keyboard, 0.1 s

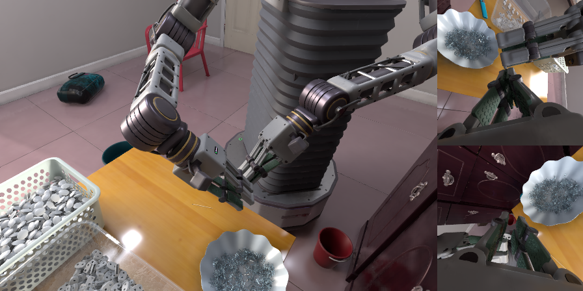R 58 396 308, 71 71 -7, -71 71 0, 17. L 74 405 365, -67 67 -33, -71 -70 0, 1. Camera 1119, 2 65 76, 100 -3 0

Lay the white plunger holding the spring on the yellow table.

R> x8 L> x1
